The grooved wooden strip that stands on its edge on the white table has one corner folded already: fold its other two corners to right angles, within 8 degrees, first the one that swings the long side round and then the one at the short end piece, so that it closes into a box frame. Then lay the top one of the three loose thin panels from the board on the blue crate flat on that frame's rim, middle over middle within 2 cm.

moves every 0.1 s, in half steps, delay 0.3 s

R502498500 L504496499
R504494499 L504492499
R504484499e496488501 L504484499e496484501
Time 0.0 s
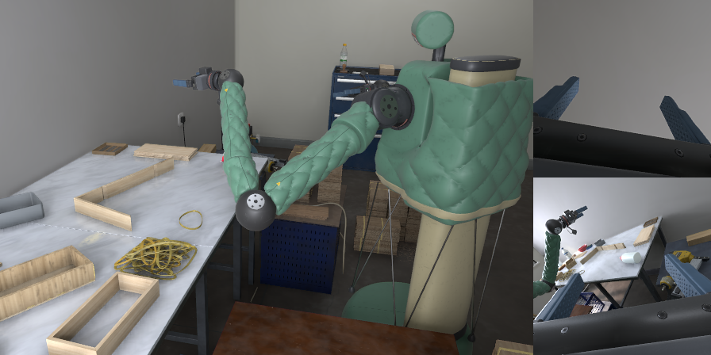C522 R584605768405507470473529592110e733680769 L426575669419507558443510419110e497645538

R504472499e496474499 L502470500e498470500
R502458500e496462499 L504456499e498458500
R503450497e495456503 L503448497e494452501
R504444499e491454508 L504444499e492448502
R502448500e493454506 L502446500e492448502
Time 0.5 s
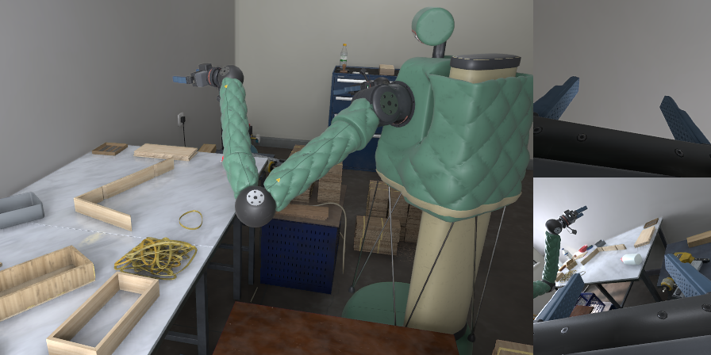C522 R584600768405507470473529592110e733675769 L426570669419507558443510419110e497639539

R502452500e494456501 L502450500e496452501
R504456499e496458499 L503454497e498454500
R504454499e496458501 L504452499e498454500
R504456499e494458501 L504454499e496454501
R502454500e494458501 L504452499e496454501
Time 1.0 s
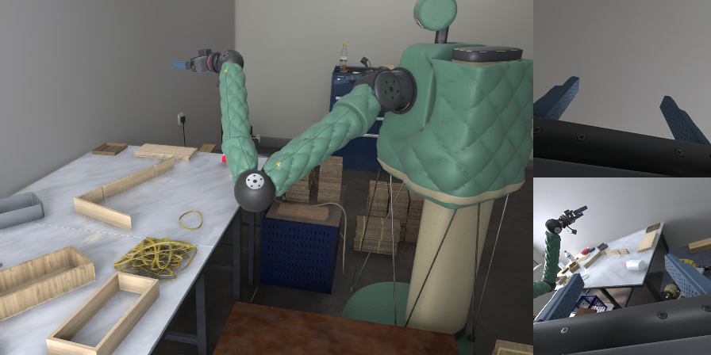C522 R584587768405507470473529592110e733663770 L426557669419507558443510419110e496627539

R502456500e494460499 L504456499e498456500
R502454500e494458501 L504452499e498452500
R504454499e496458501 L504454499e496452501
R504454499e496458501 L503452497e496454501
R504454499e496458501 L503454497e497454503
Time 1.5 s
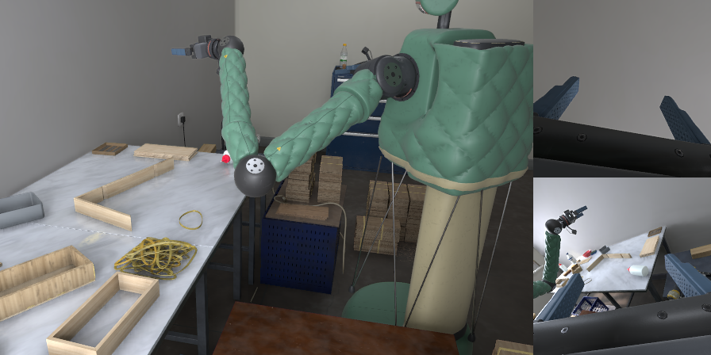C522 R584576768405507470473529592110e733651770 L426546669419507558443510419110e496616539

R504458499e496460499 L502456500e498456500
R504470499e498466492 L502468500e502462500
R502482500e499480494 L504480499e502476500
hold
hold
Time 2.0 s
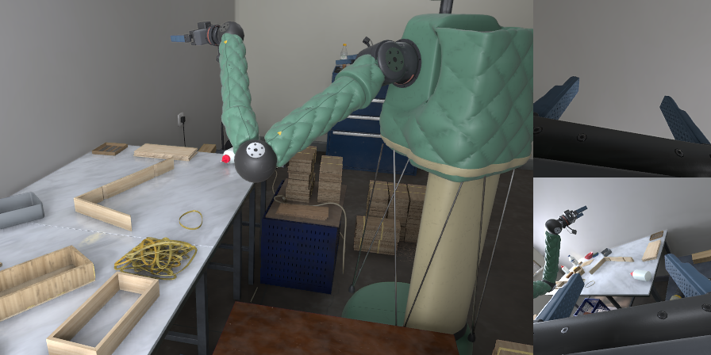C522 R584566768405507470473529592110e733641769 L426536669419507558443510419110e497605538

R504496499
hold
hold
L500504492505502495500
L492514483512504489494
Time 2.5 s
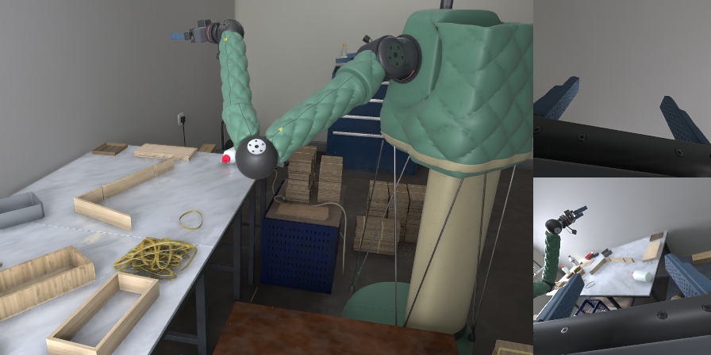C522 R584565768405507470473529592110e733640769 L426535669419507558443510419110e497605538

L484532471520506479500
L475546460528510467489
L467560450536512458500
L463570442539512451496
L462574439538510447500
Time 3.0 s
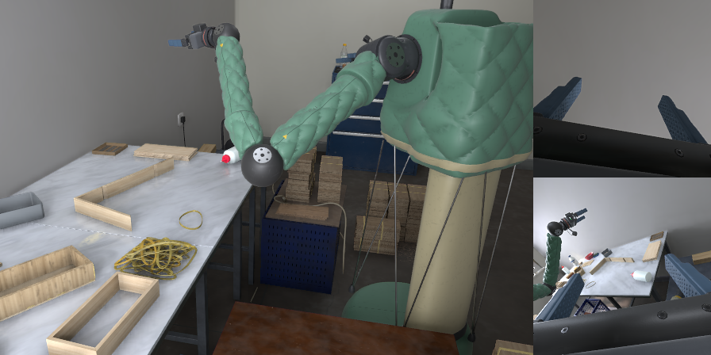C522 R584565768405507470473529592110e733640769 L422542664423511563442530424099e503613538

L462574437537508445495e544548503
L462572439533504444500e532540507
L461574435531502442495e526532507
L462572437526500441500e517520504
L461572433524496440496
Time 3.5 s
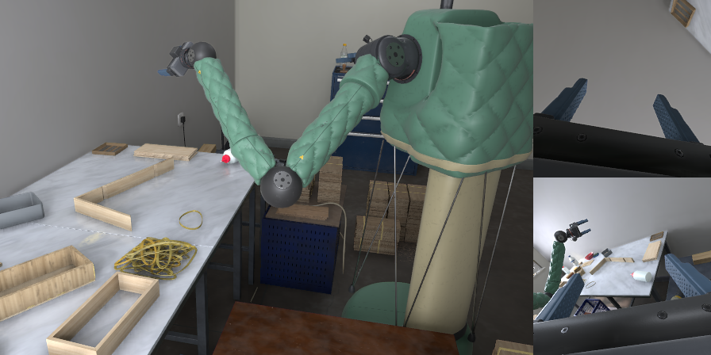C522 R584565768405507470473529592110e734640769 L411562648437522574463576447090e517627537

L461572433520492440500
L463572432518490441495
L463570432516484439500
L460572429513480436495
L461570431509476439500
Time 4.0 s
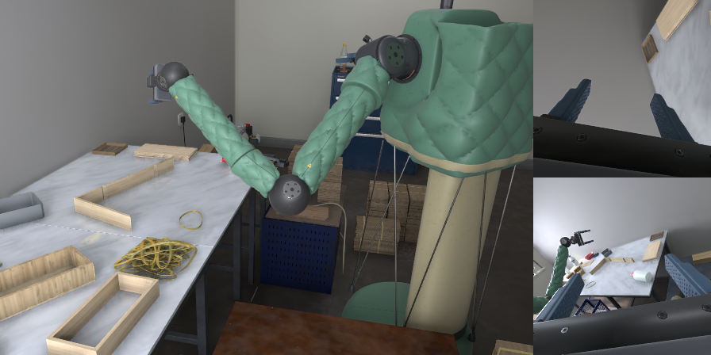C522 R584565768405507470473529592110e733640769 L400582631449536578512593465076e521631537

L462568428507472439495
L464566428506466441500
L465562430504462444496
L467560433501460447500
L467560431499456447495
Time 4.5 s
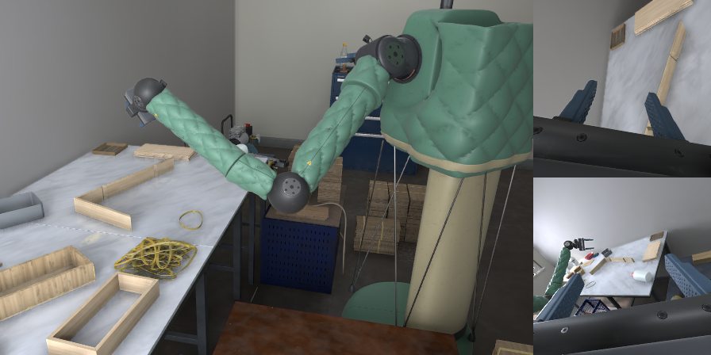C522 R584565768405507470473529592110e734640769 L389602612457555572567573484066e519627534

L468556435499454449500e477462487
L470554435498450451496
L472548436495448456500
L472546436494446460496
L475544440492444463500
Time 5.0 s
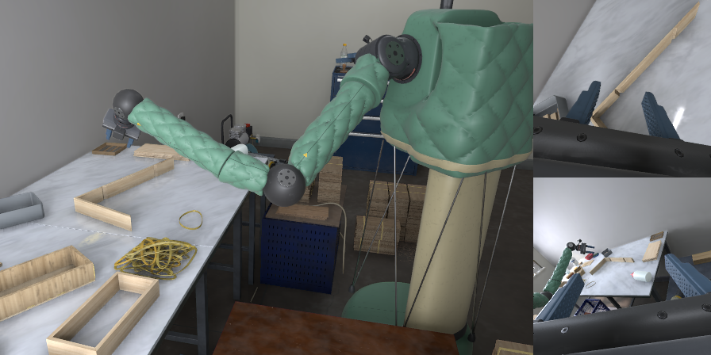C522 R584565768405507470473529592110e734640769 L380618595462574556592534518053e515619531

L475544440492440465497
L477540441491440467500
L480536445492442471500
L483530450491444475500
L485524458492452481500
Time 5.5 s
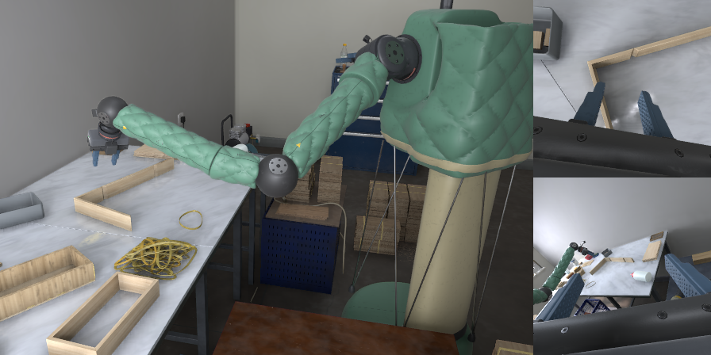C522 R584565768405507470473529592110e734640769 L373631579467589533578506562046e510613530

L491514469493466487500
L495508478496478491497
L500500490497488497497
L502498498498496498497
hold
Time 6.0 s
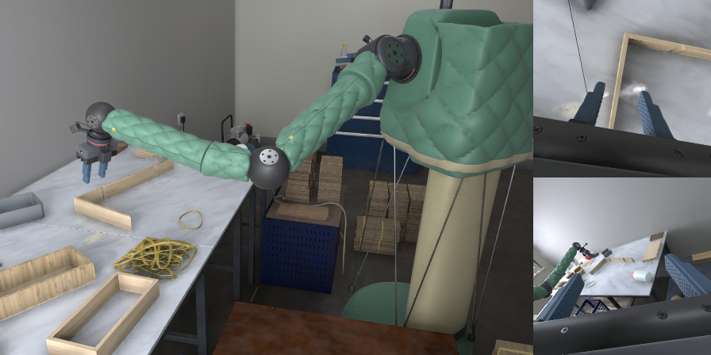C522 R584565768405507470473529592110e734640769 L369638569473595516550500586046e505608532

hold
L504496499
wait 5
L504494499
L506492499
hold
hold
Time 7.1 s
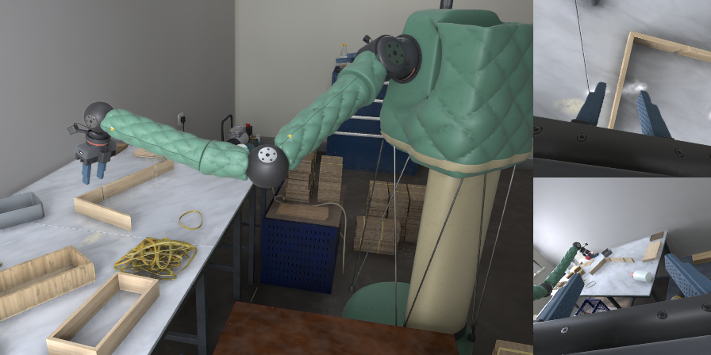C522 R584565768405507470473529592110e734640769 L369638569474595514549500587043e504608532

hold
L502506502
L500518502e497498503
L499536504502500502500
L497550507502500502497
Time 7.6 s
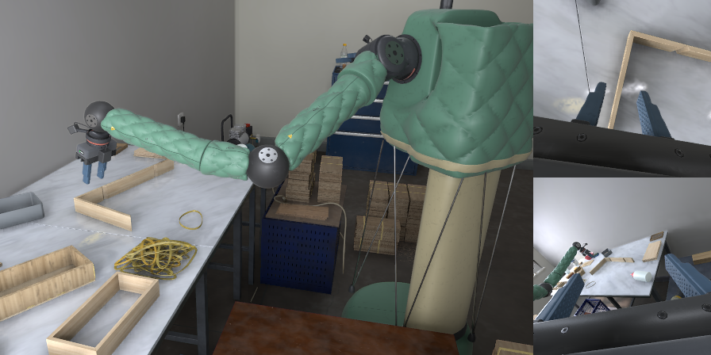C522 R584565768405507470473529592110e734640769 L369638569474595514549500587043e505608532

L496562509
L494566511
L492562510500500502490
L491554508500500502487
L491544506
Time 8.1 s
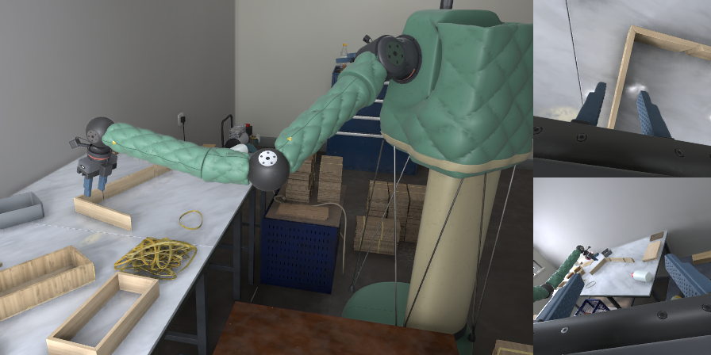C522 R584565768405507470473529592110e734640769 L368653571473595515549500587043e505612534

L493534506
L495522505
L498512502
hold
L502498500
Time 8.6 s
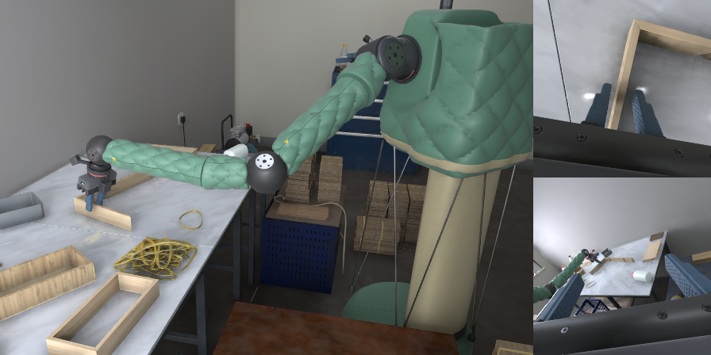C522 R584565768405507470473529592110e734640769 L365665573473595516549500587030e504615538

L502496500500500500470
hold
hold
hold
hold
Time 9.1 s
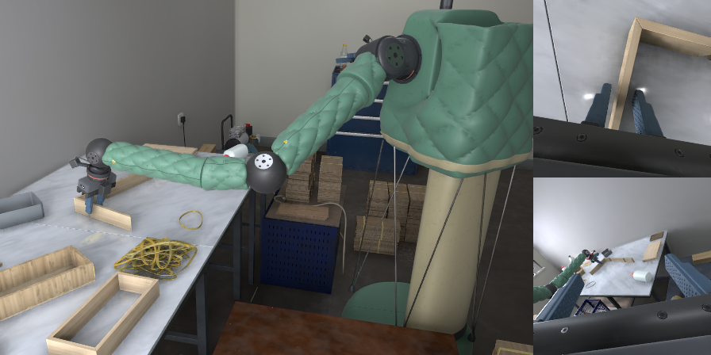C522 R584565768405507470473529592110e734640769 L365666573473595515549500587020e503615539

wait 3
L504496499498498500500
L505496497497496503500
L512498497495492503500
L518498498493486504500
L529498502491476504500e517508486
L538498506493468504500e523512485
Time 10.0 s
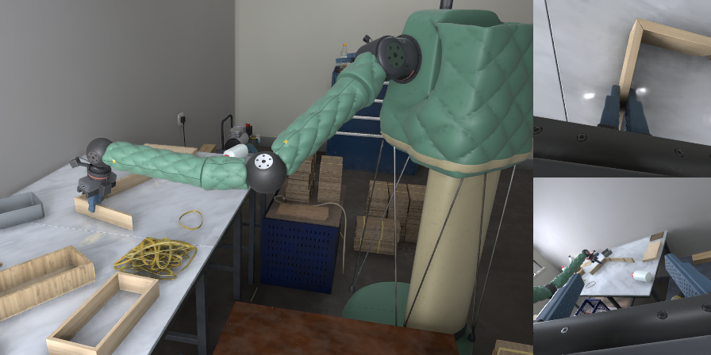C522 R584565768405507470473529592110e734640769 L365666573472595514547501588008e505615538

L543498511493464504500e525520491
L546498515492462502500
L545498519494462501500
L543498521494462501500
L542498526494462501500
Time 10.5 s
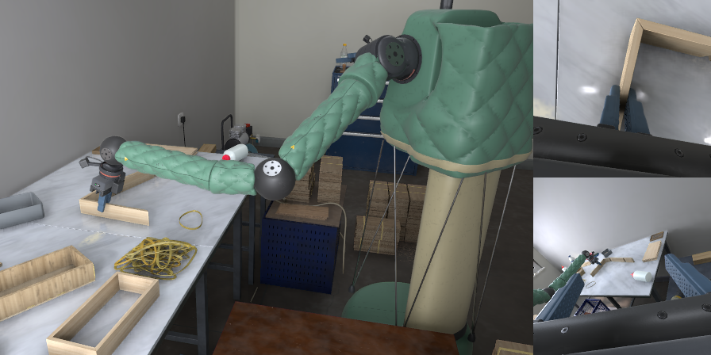C522 R584565768405507470473529592110e734640769 L374666575469595505523503597009e512621535

L541498528494462499500
L538498533494462499500
L536498533494462499500
L532500536494462499500
L531498538494462499500
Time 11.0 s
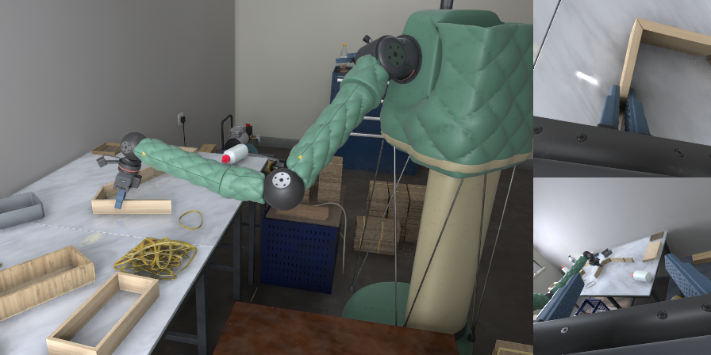C522 R584565768405507470473529592110e733640769 L384666582469595493487503599009e517629538

L529498541495460497500
L525498542495460497500e478512540
L519500543495462497500
L518500545495462497500
L516500548495462497500
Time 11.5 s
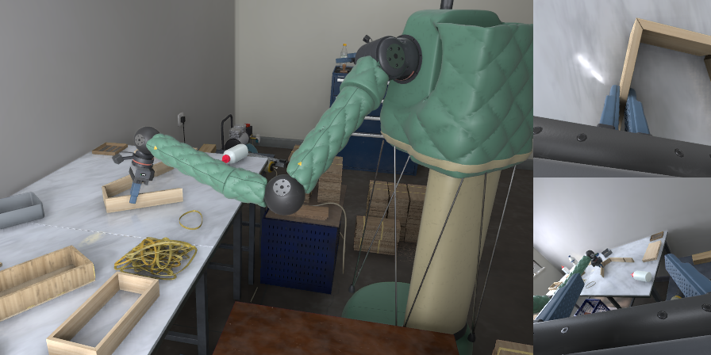C522 R584565768405507470473529592110e733640769 L392665592474595483453503588009e516635546

L512500547497464497500
L509502549497462497500
L506500548497462495500
L503500544499466494500
L500502537499472494500
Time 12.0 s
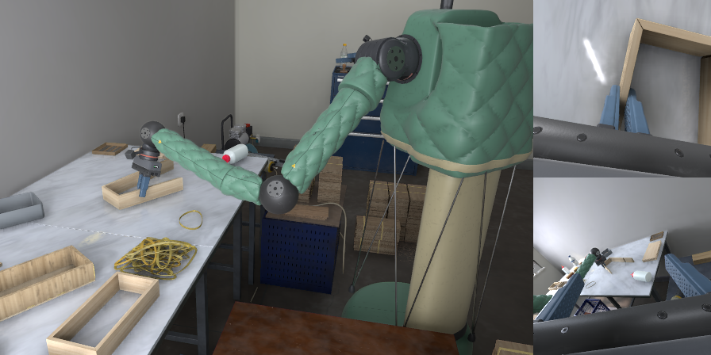C522 R584565768405507470473529592110e733640769 L395665604481595474425503566008e512641559

L500502527501480496500
L502502518501488496500
hold
hold
hold
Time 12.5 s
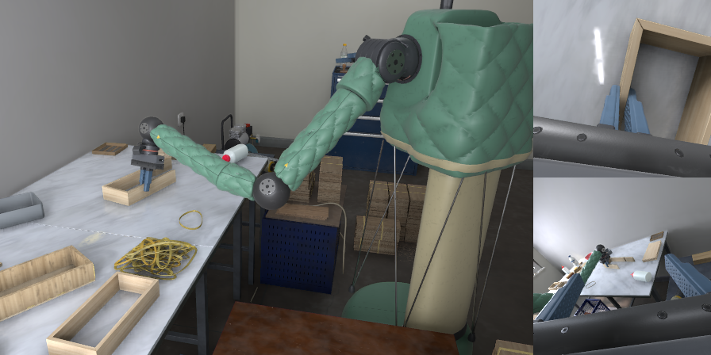C522 R584565768405507470473529592110e733640769 L395665614489595470410503544008e508643571

L502496500500500500500
R502498500
hold
hold
L502496500500500500500
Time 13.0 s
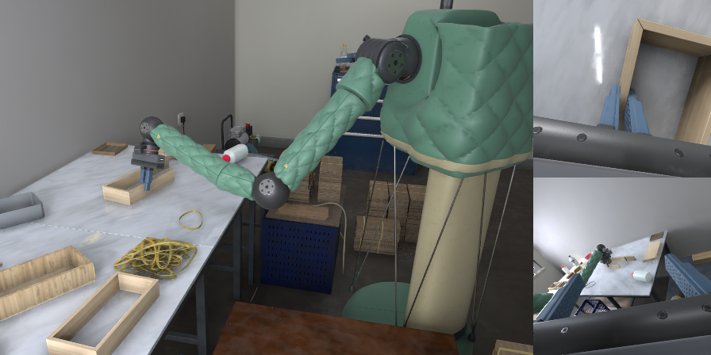C522 R584565768405507470473529592110e733640769 L395665615488595470409502542008e508644571

hold
hold
hold
L504496499500500500522
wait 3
L502494500
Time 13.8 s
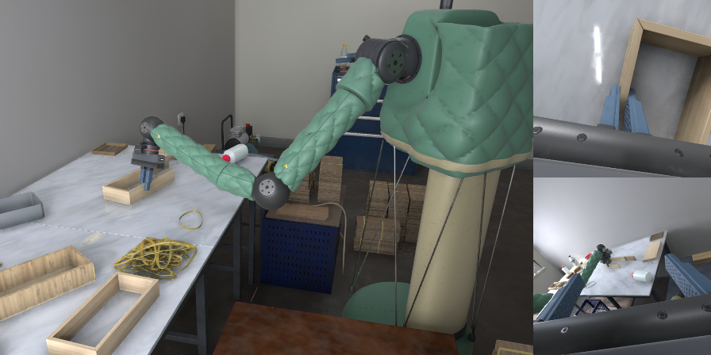C522 R584565768405507470473529592110e733640769 L395665615488595470409502542029e508644571

L503486503499502496500
L506476507498502492500
L506456517
L507442531500500500503e472482514
L507438552e458458497
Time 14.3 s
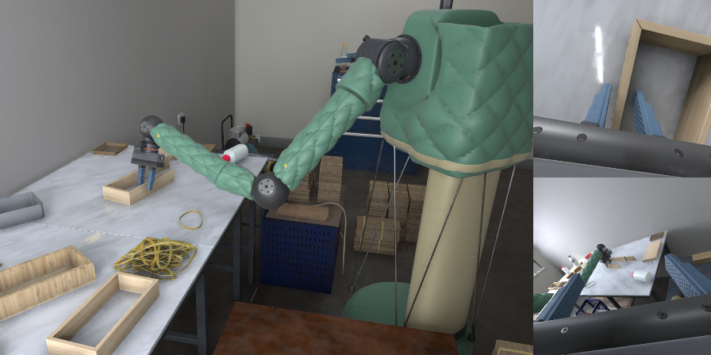C522 R584565768405507470473529592110e734640769 L395663615491595469410505543030e507642572

L508450566500500500504e448442489
L505464583502500502500e449450509
L504480595e457468536
L502488606502500502500e461480557
L502490606502500502505e463486567
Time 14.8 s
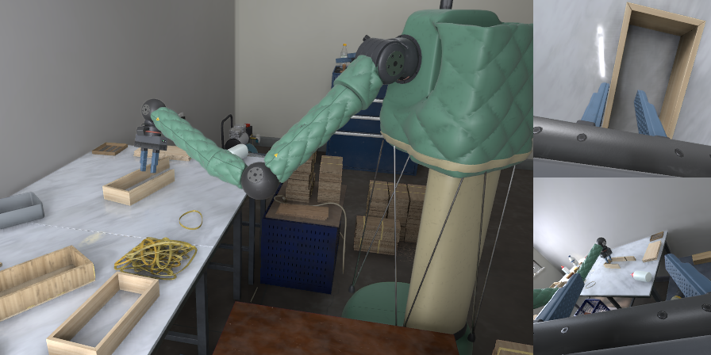C522 R584565768405507470473529592110e734640769 L396651630490595469410505543036e497633571

L504492605503502503500e468492572
L504490605e471492576
L504490605503500503500e473492584
L502490604503500503503e476494587
L502490596e481496584
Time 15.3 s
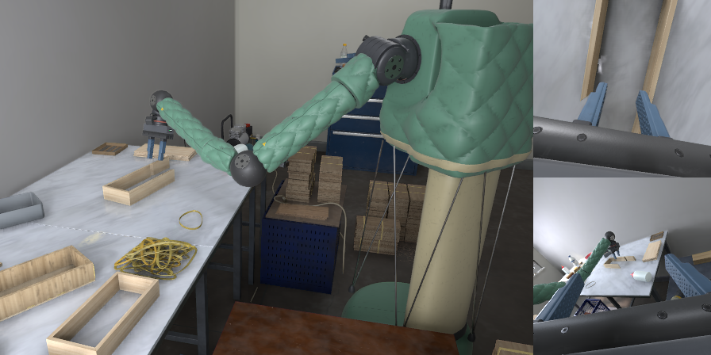C522 R584565768405507470473529592110e734640769 L396649658489595471410503543041e489629587

L502492577e487498572
L503492553502500502500
L503494532
R503496497 L503494516
hold
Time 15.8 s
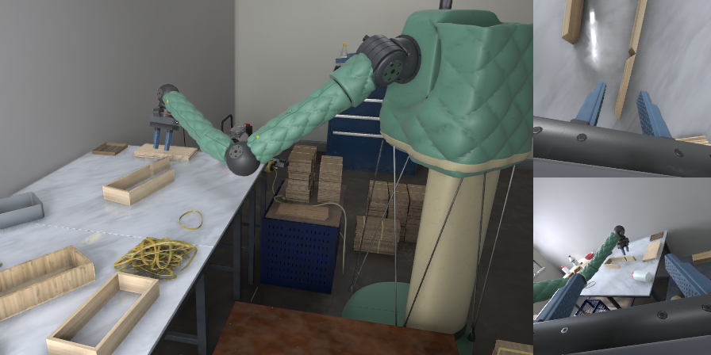C522 R584565768405507470473529592110e733640769 L396648680487595472410501543044e484628604

hold
L502498498
L501504496
R504498499 L501514494500502500497
L500528490
L499538486500502502500
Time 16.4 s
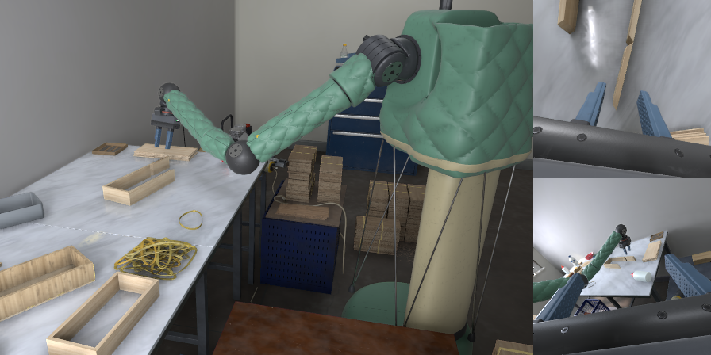C522 R584565768405507470473529592110e733640769 L396649682487595472410500543044e484628605

L496546482
L496546482
L497540484500502500500
L498530490500502500490
L498520492
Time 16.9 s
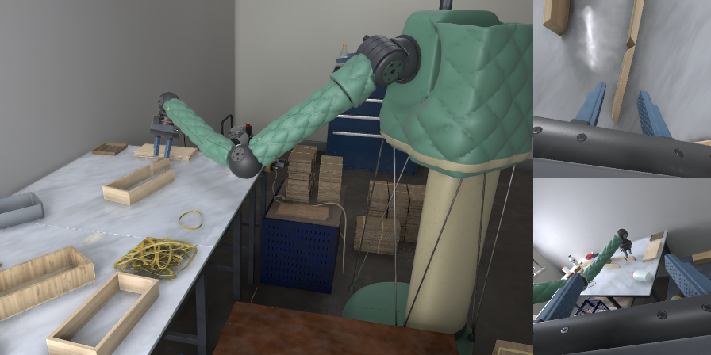C522 R584565768405507470473529592110e734640769 L395659679486595472410500544041e487631603

L501512494
L501504496
hold
hold
L502494500500500500469
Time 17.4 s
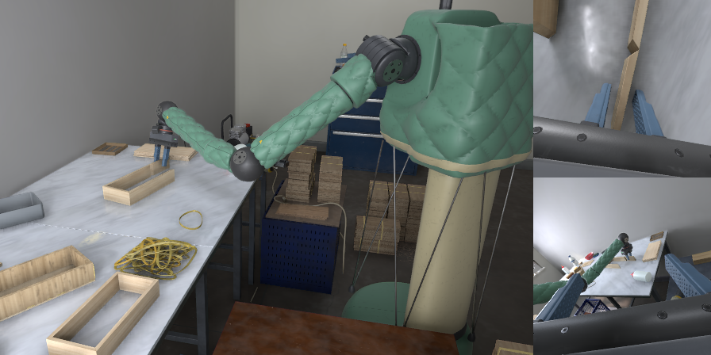C522 R584565768405507470473529592110e734640769 L394665677486595472411500545031e488633601

hold
hold
L504496499
hold
hold
hold
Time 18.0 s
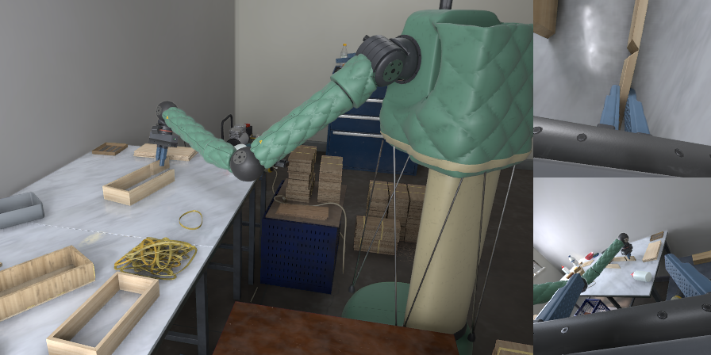C522 R584565768405507470473529592110e734640769 L394665677486595472411500545008e488633602

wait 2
L504498499502502500500
L508498498504508499500
L511500496506516499500e502498481
L514500491506526499500
L516500486506532499500
L519500486504536501500
L519500484504540501500
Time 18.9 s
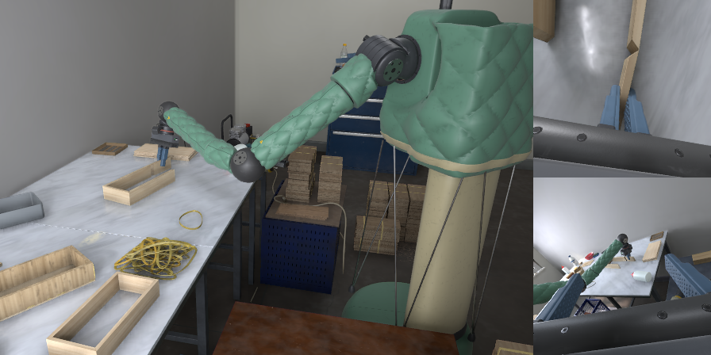C522 R584565768405507470473529592110e734640769 L396665676484596476416500555008e489632596

L517500482502540502500
L516500480502540502500
L516500480502540502500
L516500480502540502500
L514500479502540502500
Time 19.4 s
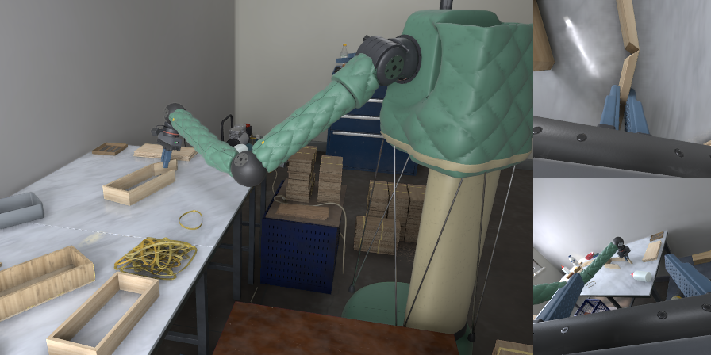C522 R584565768405507470473529592110e733640769 L400665672477596484440499580008e490630582

L511500477502540502500e504476450
L511500477502540502500e503474448
L509500478502540502500
L508500478504540501500
L506500478504538501500
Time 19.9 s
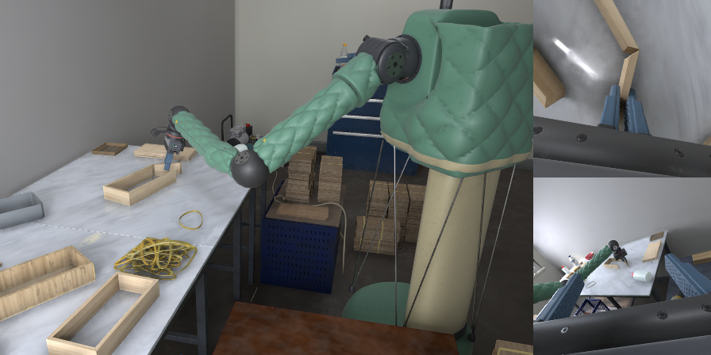C522 R584565768405507470473529592110e734640769 L403665667472596494473499596008e491623568

L506500478505538503500
L504500479504540501500
L501500477504540501500
L499500478504540501500
L500500480504538501500
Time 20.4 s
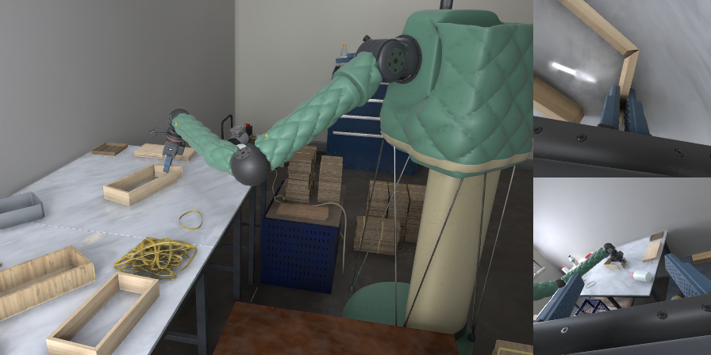C522 R584565768405507470473529592110e733640769 L404665662471596505510498600008e493616556

L500500480504538501500
L498500482504536501500
L499500484504530501500
L500500490506522501500
L500500492504514501500
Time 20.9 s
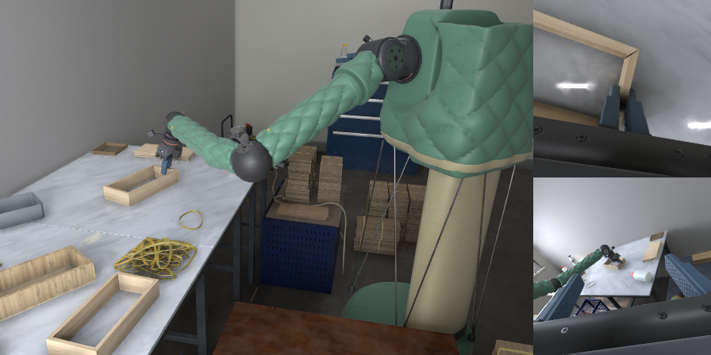C522 R584565768405507470473529592110e733640769 L403665657474595515543498590008e494610547

L499500496504510499500
hold
hold
hold
L502496500500500500500
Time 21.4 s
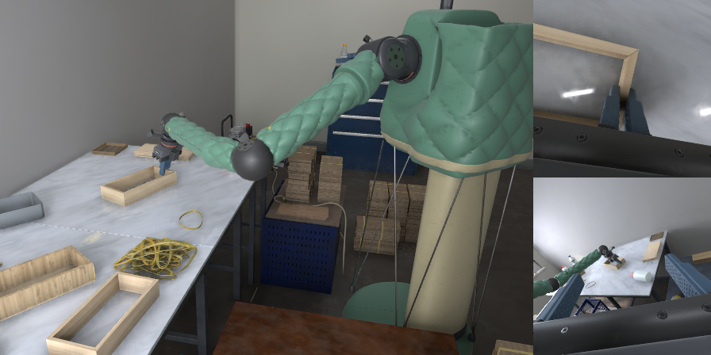C522 R584565768405507470473529592110e733640769 L403665655475595518553498585008e494609545

hold
hold
hold
R502506500500502498496 L504496499502500500522
R500518498501502496489 L504494499
R500534498502504489500 L505486497504502499500
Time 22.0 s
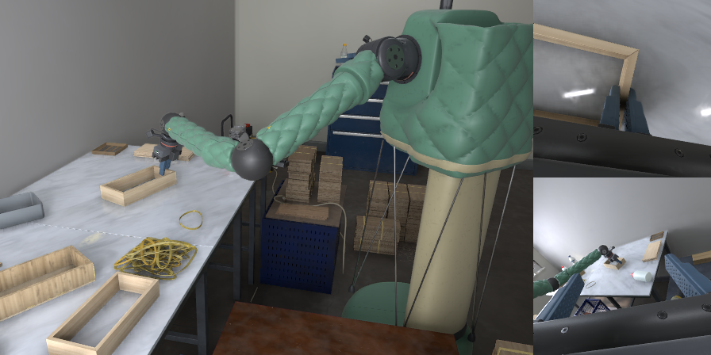C522 R584565768405507470473529592110e733640769 L403665655475595517553499585008e494608545

R498550498501506484489 L509474496506502499525
R496564499500508480500 L521454493506500499500
R494572499501510477493 L533436493506502501500
R494576499501510477500 L554430493508504500500
R494578499501510477492 L573432499513506501500
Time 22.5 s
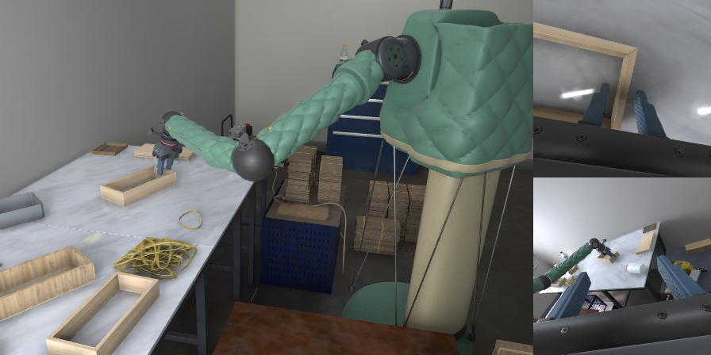C522 R583576768405518474480532593091e737639769 L404661654475595520554496584035e495608543

R496578499501510475500 L590448507518508500500
R496578499501510475492 L603464513522510499500
R493578497501510475500 L610480517524512497500
R494576499501510475493 L613490521523514495500
R494576499501510475500 L617498522525512491500e570550481
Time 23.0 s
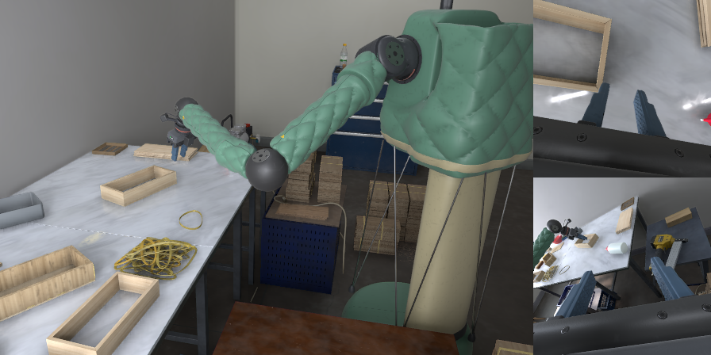C522 R581597768409538483496534594068e740638768 L424647655476591534559486580035e508615534

R496576499501510477492 L617500522524510489500
R495578497501510477500 L619502521524510487500
R498574498503510477492 L615502520523510485500
R496576499503510475500 L615506520523508483500
R496576499503512475493 L617508520523506483500
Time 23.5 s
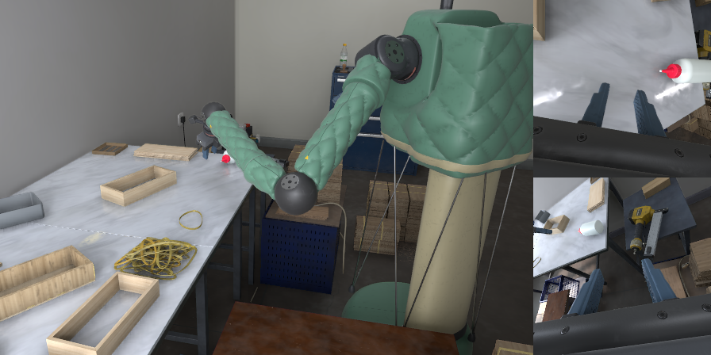C522 R578617768418556491511532594053e737641766 L453646660487583554564465568035e528629528

R496574499503512477500 L615512522521506483500
R498574498504514479492 L615516522521506481500
R498576498504514479500 L611520523521504481500
R496576499504514479493 L610526526520504479500
R496572501504512479500 L602532529518504480500
